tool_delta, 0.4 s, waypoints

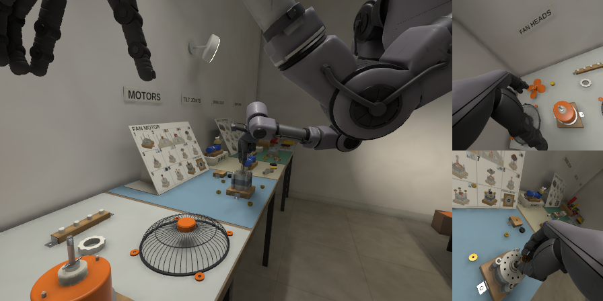R 81 216 871, 0 100 2, -14 -1 99, 12, tips 15 32 124, 22 59 125, 5 59 125, -12 43 56, -28 40 51. L -145 -34 236, 0 100 0, 100 0 4, 96, tips 15 12 123, 26 -105 124, 5 -106 125, -16 -106 122, -40 -102 103. Base. Camera 360, 1 20 98, 100 -5 0

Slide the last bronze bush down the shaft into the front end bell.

R500500526500500500488t501512497i500495498m500493497r500500500l500499501 L500500500 B500500500
